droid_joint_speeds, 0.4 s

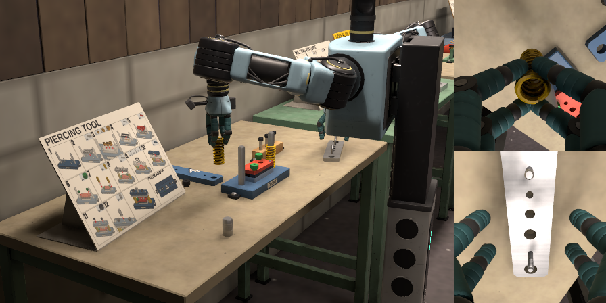R joints 74 126 -103 132 -100 65 0, 213 -467 64, 0 1 -100, -99 -13 0, 70, tips 19 -43 131, 19 43 131, -19 43 131, -19 -43 131. L joints 108 35 -108 111 -78 79 18, 418 97 177, -1 1 -100, 58 -81 -1, 2, tips 21 9 128, 19 -10 129, -19 -2 127, -19 3 127. Torso joints 739. Base. Camera -237 1608 665, 37 -88 -30, -92 -38 -1

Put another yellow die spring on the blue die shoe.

[0.00, 0.00, 0.00, 0.01, 0.00, 0.00, 0.01, 0.37, 0.000, 0.000, 0.000, 0.000, 0.000, 0.000, 0.000, 0.000, 0.000, 0.000, 0.000, 0.000, 0.20, -0.31, 0.29, 0.01, 0.30, 0.19, 0.35, 1.00, -0.002, 0.003, 0.004, 0.000, -0.002, 0.004, 0.000, -0.005, 0.005, 0.000, 0.004, 0.005, 0.000, 0.000, 0.000, 0.000]
